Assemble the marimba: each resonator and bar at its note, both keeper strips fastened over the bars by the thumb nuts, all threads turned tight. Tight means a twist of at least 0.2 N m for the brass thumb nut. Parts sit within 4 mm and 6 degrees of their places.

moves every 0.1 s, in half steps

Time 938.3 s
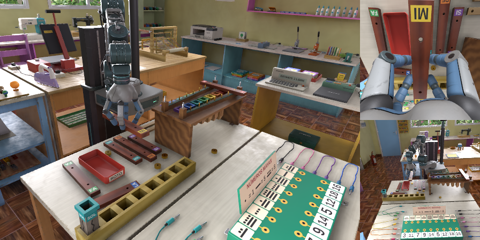C525 R454608471500600499600500505052t500466656i537500657m500537657r465500656e433513534

R581446567
R578444568502498501500
R578444568
R579446566
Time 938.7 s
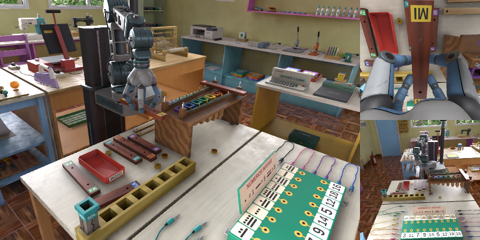C525 R471596485500600499600501506052t500466656i537500657m500537657r465500656e434514546

R578448568e501506522
R580452569
R580460571503498499500i458501476r539501478
R585476575i458501476r539501478
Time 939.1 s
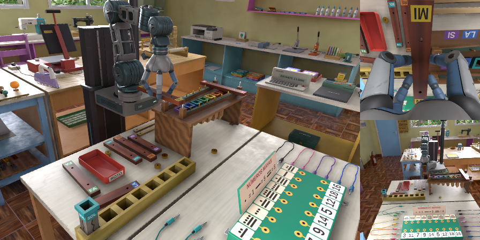C525 R487587500500600499600501506052t500466656i537500657m500537657r465500656e435515550

R586492577501498498500i458501476r539501478
R585502579i458501476r539501478
R585506579i458501477r539501479
R585512579i458501477r539501479
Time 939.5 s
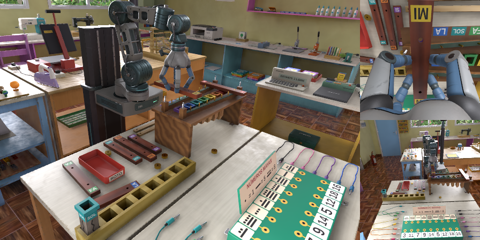C525 R504586516500600499600500507052t500466656i537500657m500537657r465500656e441515550

R585516579503498499500i458501476r539501478
R582516580i458501476r539501478
R582516580501498498500i458501476r539501478
R582516580i458502477r539502479
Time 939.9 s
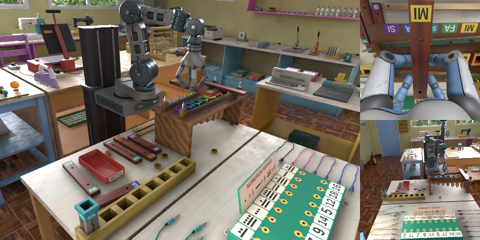C525 R522590533500600500600500508052t500466656i537500657m500537657r465500656e453514550

R582516580i458502477r539502479
R581516579500498500500i458502477r539502479
R579516578i458502477r539502479
R569516571501498498500i458502477r539502479
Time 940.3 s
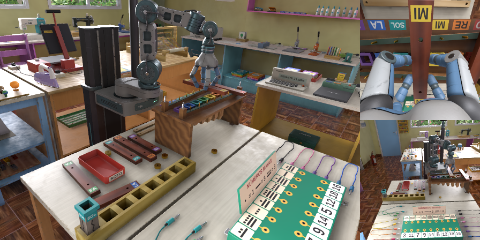C525 R539593550499600499600501509052t500466656i537500657m500537657r465500656e469513554

R555514556i458502477r539502479
R532508532i458502477r539502479
Ri458502477r539502479
Ri458502477r539502479
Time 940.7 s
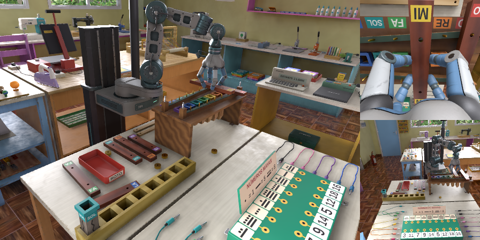C525 R546596558500600500600500509052t500466656i537500657m500537657r465500656e476513557

Ri458502477r539502479
Ri458502477r539502479
Ri458502477r539502479
Ri458502477r539502479
R501500498t500527488i458502477r539502479
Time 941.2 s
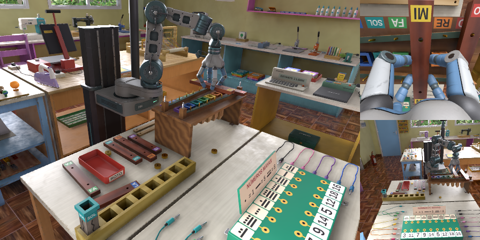C525 R546596558500600500600500509052t500466656i537500657m500537657r465500656e476513557

R501500498i458502477r539502479
Ri458502477r539502479
Ri458502477r539502479
Ri458502477m499459477r539502479
Ri458502476m499459477r539502479
R498502499i458502476m499459477r539502479
R498508499i458502476m499459477r539502479
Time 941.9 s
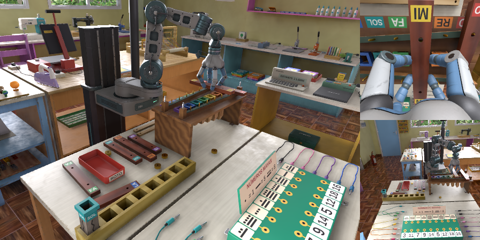C525 R546596557500600500600500509052t500466656i537500657m500537657r465500656e476513556

R500516500i458502476m499459477r539502479
R499520502i458502476m499459477r539502479
R499520502i458502476m499459477r539502479
R500522500i458502476m499459477r539503479
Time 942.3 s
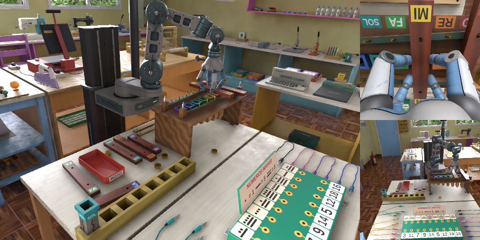C525 R546600558500600500600500509052t500466656i537500657m500537657r465500656e477513556

R500524500i458502476m499459477r539503479
R500522500i458503476m499459477r539503479
R498516499i458503476m499459477r539503479
Ri458503476m499459477r539503479
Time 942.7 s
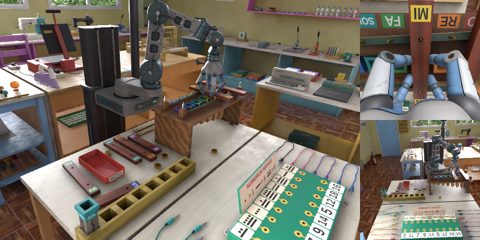C525 R546604558500600500600500509051t500466656i537500657m500537656r465500656e479514556

Ri458503476m499459477r539503479
Ri458503476m499459477r539503479
Ri458503476m499459477r539503479
Rt500521491i467502484m499467484r530502486
Rt500507497i488501496m500488496r511501496
Rt500499500i501500500m500501500r499500500
Rt500497500i503500500m500503500r497500500
Rt500497500i504500500m500504500r496500500
hold
Rt500499500
Rt500499500
Rm500499500
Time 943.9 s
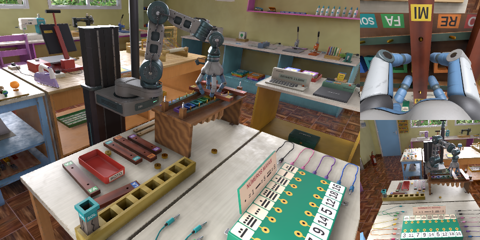C525 R546604558500600500600500509062t500460656i542500657m500541657r460500657e478514556

Rt500498500i499500500
Ri500500501m500500501r498500500
Rt500498501r498500501
Rm500501500
Rt500499501m500501500
R498480499t500494500i505500500m500506500r494500500
R496440495500502500500
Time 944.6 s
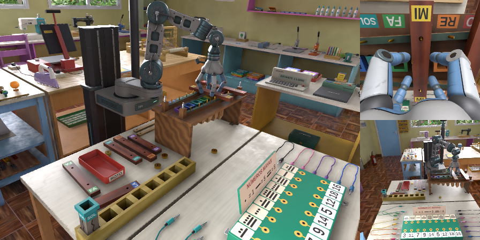C525 R546601557500600500600500509070t500455657i544500658m500544657r455500657e478514556

R483420475500508500500
R462426448500518500500
R446446424500526500500
R437466411500530500500
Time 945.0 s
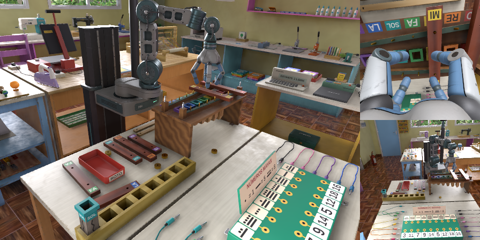C525 R537588546501600500600499495076t500453657i547500658m500547657r452500657e467513554

R433480406499530502500
R432486408501530503500
R432486408501532503500
R432484405499532502500
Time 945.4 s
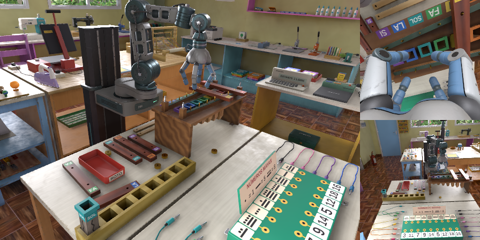C525 R523584526500600500596500473076t500453657i547500658m500547657r452500657e457514551

R433484406497532501500
R432484408500532500500
R433486406500532500500
R433488406499532502500e483498478
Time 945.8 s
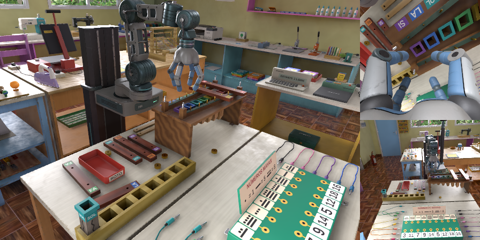C525 R509581506500600500587500451076t500453657i547500658m500547657r452500657e452514550

R433494406499532502500
R433504406499530502500
R435516408500530500500
R437530411498530499500
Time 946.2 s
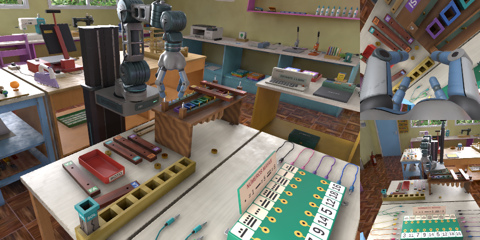C525 R495583486500600501574500433076t500453657i547500658m500547657r452500657e450513543

R438544414497530501500
R440554418499528502500
R443560422499526502500
R443564422497526501500
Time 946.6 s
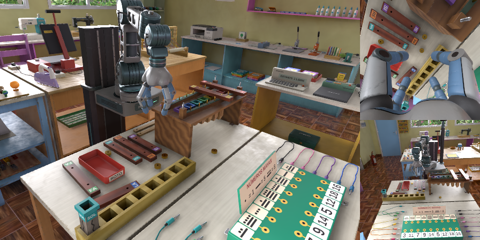C525 R483594469500600501559501419076t500453657i547500658m500547657r452500657e451513533

R444564423497526501500
R446564421498526499500
R446564421498526499500
R443564422497528501500
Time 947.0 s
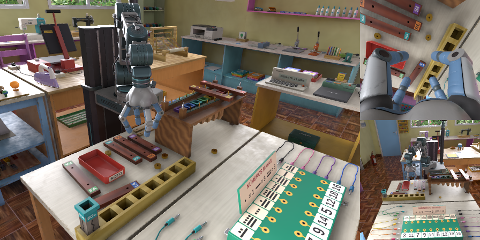C525 R471608453500600501542501409076t500453657i547500658m500547657r452500657e451516519

R446564421497528501500
R446564421497526501500
R446566421498526499500
R446564421498526499500
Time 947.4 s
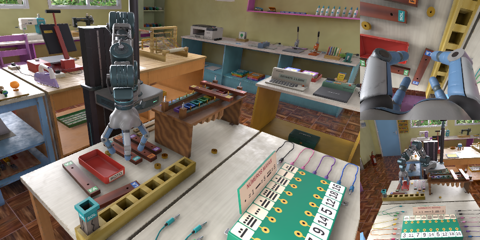C525 R459621436500600501524501403076t500453657i547500658m500547657r452500657e448524502

R446564421497526501500
R446564421499526502500
R446564421499526502500
R447566419497526501500
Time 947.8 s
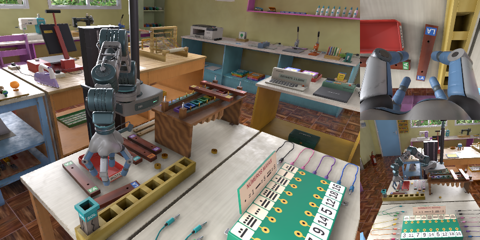C525 R447634419500600501505501400076t500453657i547500658m500547657r452500657e444538486

R451560427497524501500
R458552436497522501500
R472536454497516501500
R489518479
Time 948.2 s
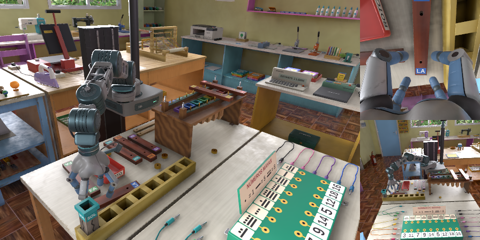C525 R439644408500600501491501400076t500453657i547500658m500547657r452500657e439554476

R501504494
hold
hold
hold
hold
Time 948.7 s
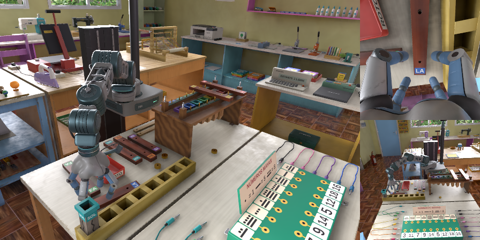C525 R439644408499600500491500400076t500453657i547500658m500547657r452500657e439555476

R502498501
hold
hold
hold
R500514500
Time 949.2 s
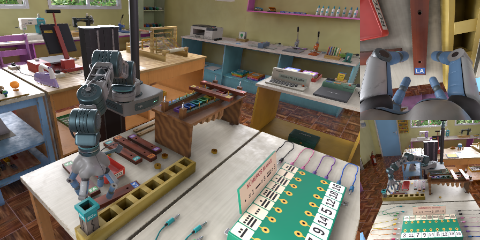C525 R439644408499600500491500400076t500453657i547500658m500547657r452500657e439555476

R501530503
R501540503
R500540500
R500532500
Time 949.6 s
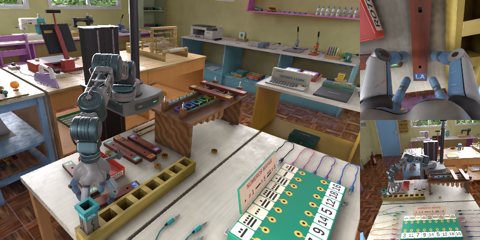C525 R439651408499600500491500400076t500453657i547500658m500547657r452500657e439558475

R500524500
R500514500
hold
hold
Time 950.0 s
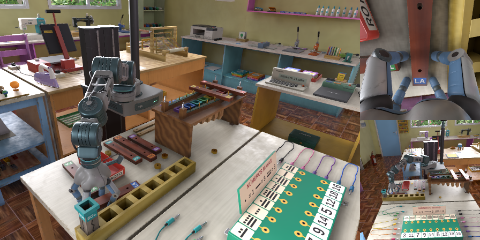C525 R439655408500600500491500400076t500453657i547500658m500547657r452500657e439560474

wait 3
R499500502
Ri501500499
hold
hold
Rt500505500i496500500m500495500r505500500
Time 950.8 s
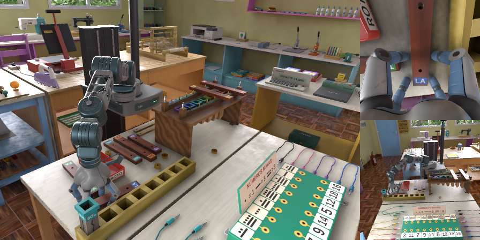C525 R439655408499600500491500400076t500453657i548500657m500547657r452500657e439560474

hold
Rt500505500m500495500
Rt500505500i496500500m500495500r505500500
Rt500504500i496500500m500495500r505500500
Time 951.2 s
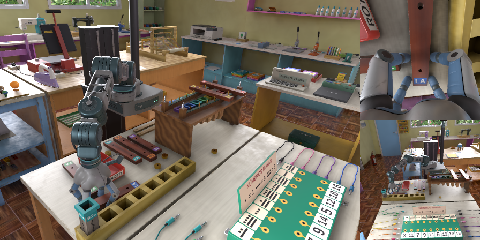C525 R439655408499600500491500400064t500459657i544500657m500542657r457500657e439560474

Rt500504500i496500500m500495500
Rt500504500i496500500m500495500r504500500
Rt500499500i496500500m500501500r501500500
Rt500501500i499500500m500498500r501500500
Rt500512496i483500495m500481494r518500494
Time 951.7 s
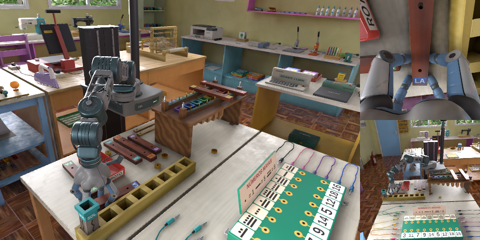C525 R439655408499600500491500400058t500462657i540500657m500539658r461500657e439560474

Rt500523491i468500486m500465484r534500485
Rt500529486i458500477m500456475r543500476
Ri459500478r542500477
R500500500t500527488r541500478
Rt500526488m500458476
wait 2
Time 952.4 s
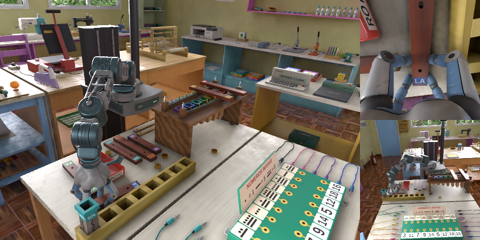C525 R439655408499600500491500400051t500465656i537500656m500536657r464500656e439560474

R502470504501502498500
R506442513501504498500
R519426538500512500500
R535428562500520500500
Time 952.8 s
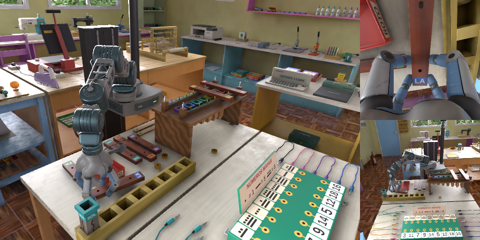C525 R442644413500600500485500401051t500465656i536500656m500536657r464500656e440551478

R544430577500524500500
R545434582500526500500
R544438584503526499500
R546438585503526499500e521432572
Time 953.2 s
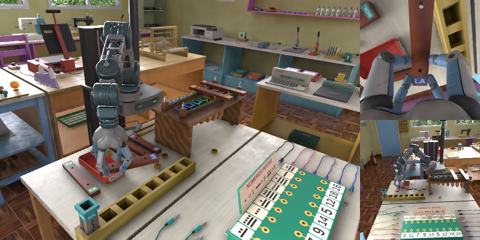C525 R451630430500600499467499406051t500465656i536500656m500536657r464500656e446532492

R546438585503526499500e518440577
R546438585503526499500
R549440585503526499500
R549440585503528499500
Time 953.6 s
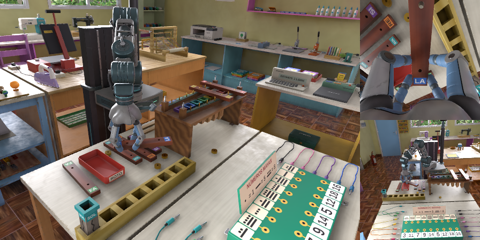C525 R460617448500600499450499414051t500465656i536500656m500536657r464500656e451520510

R546438585502528501500
R546438585502526501500
R547440584503526499500
R547440584503526499500
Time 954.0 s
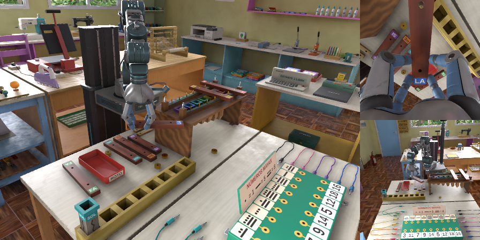C525 R470605466500600499434499425051t500465656i536500656m500536657r464500656e454514529

R545438582503528499500
R547438584503528499500
R546438585503526499500
R546442585502526501500
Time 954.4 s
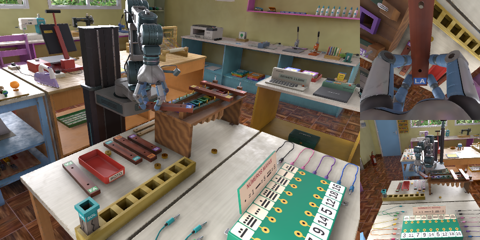C525 R479592483500600500421500439051t500465656i536500656m500536657r464500656e455513548

R549450587502528501500
R552464591503530499500
R553480597503530499500
R553492599500530500500e492514566
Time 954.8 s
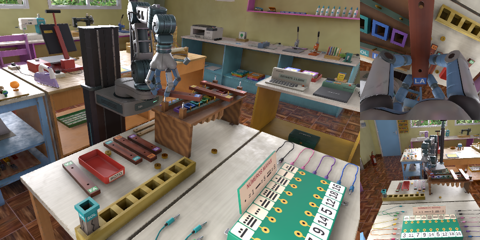C525 R490586503500600500409500458051t500465656i536500656m500536657r464500656e456516565

R555498600500532500500
R554504598503532499500
R552522594503530499500
R547540586501526498500
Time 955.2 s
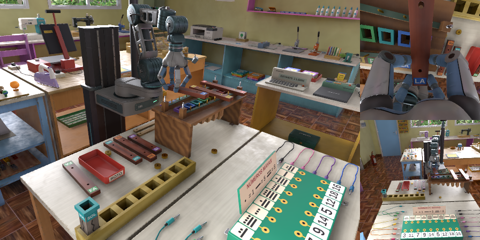C525 R501589523500600500402499479051t500465656i536500656m500536657r464500656e454518577

R542544573501522498500
R532538558501518498500
R518524532500512500500
hold
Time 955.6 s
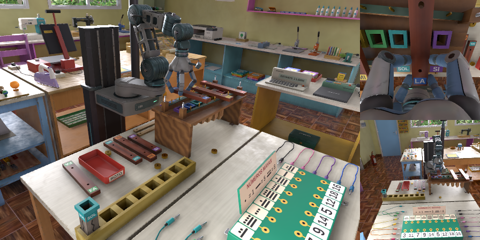C525 R506596533499600500400499490051t500465656i536500656m500536657r464500656e454519582

R500500500
R498498499501498498500
hold
hold
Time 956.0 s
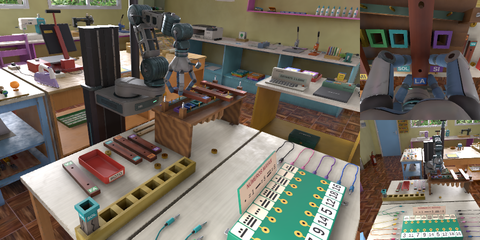C525 R506596533500600500401500489051t500465656i536500656m500536657r464500656e454519582

hold
Rt500525489
hold
R503498499506500501500
R504496498511502505500
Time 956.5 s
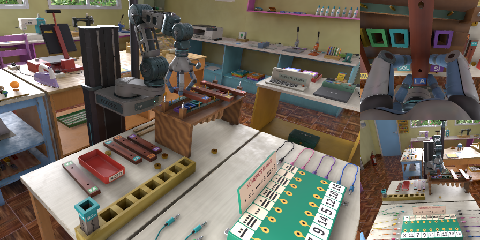C525 R506595533499600503401499490051t500465656i536500656m500536657r464500656e455518581

R502498497510502504500
R499500497
hold
hold
hold
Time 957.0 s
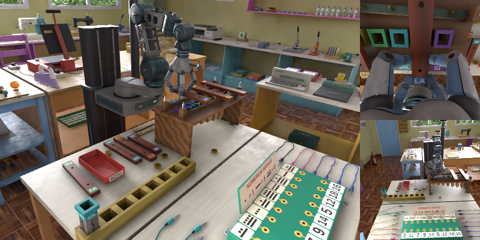C525 R506595533498600506400498490051t500465656i536500656m500536657r464500656e458517579

hold
R500508500501498498500
R500516500
R498524499503500499500
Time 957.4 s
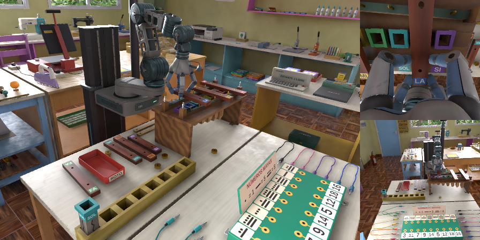C525 R506598533498600507401499489051t500465656i536500656m500536657r464500656e458517579

R498530499
R500530500
R499526502
R499516502
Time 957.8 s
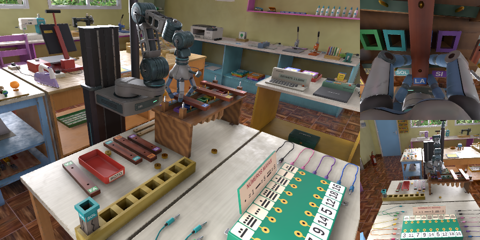C525 R506603533499600507401499490051t500465656i536500656m500536657r464500656e459516577

hold
hold
hold
Rt500513495i478500491m500477490r522500491
Rt500499500i499500500m500501500r500500501
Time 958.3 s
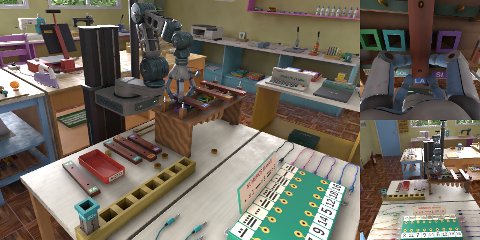C525 R506604533499600506401500490052t500465656i536500656m500536657r464500657e459517578

Rt500498500i502500500m500502500r498500500
Rt500497500i503500500m500503500r497500500
Rr498500499
hold
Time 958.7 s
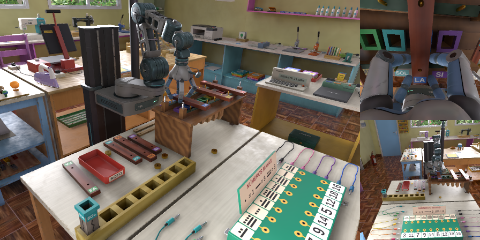C525 R506604533499600507401499490059t500461656i540500656m500539657r460500657e459516578

hold
hold
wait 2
R501500498i501500500
hold
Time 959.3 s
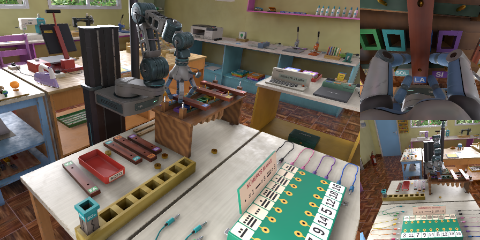C525 R506604533498600507401499490060t500461656i541500656m500540657r460500657e459516577

hold
hold
R494462494t500499500m500501500r499500500
R488424485t500498500
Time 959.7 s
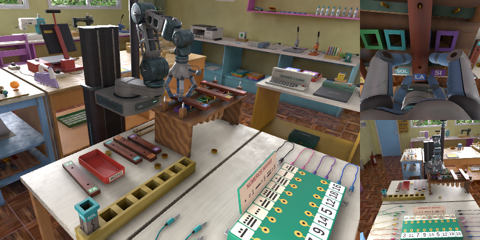C525 R506599532499600507401499490061t500460656i541500656m500540657r460500657e459517578

R469414466m500503500r498500500e485508505
R451426446500502500500t500498501i501500501m500503500r498500501
R437448427499502502500t500498501i502500501m500503500r498500501
R428470422499502502500t500498501i502500501r498500501
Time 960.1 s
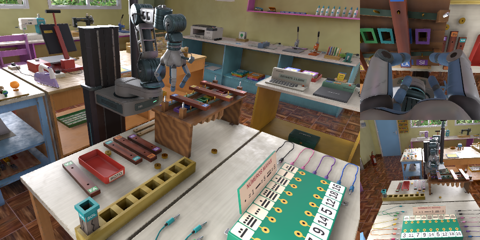C525 R495585520499600506400499491067t500458657i542500657m500543657r457500657e457518577

R424488417497504501500i502500500
R423500416t500498500r499500500
R426512418i501500500
R428524422497502501500t500499500
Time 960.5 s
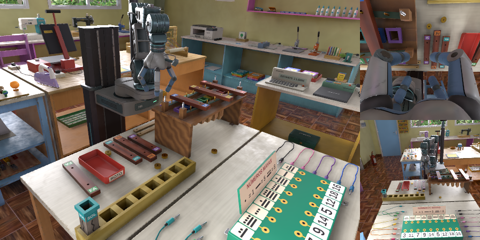C525 R480586503499600506400500492069t500456657i544500657m500544657r456500658e456517568

R432542424
R434554428497502501500
R436562429497502501500
R436562429497504501500e485490427
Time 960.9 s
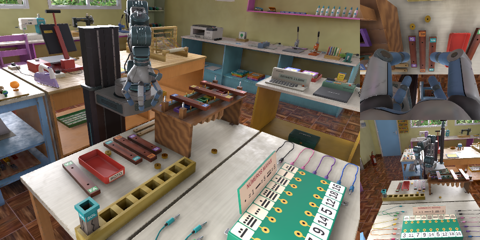C525 R466598488500600505400500494069t500456657i544500657m500544657r456500658e455514555

R436562429
R436562429496502500500
R437562430
R436562429494502501500
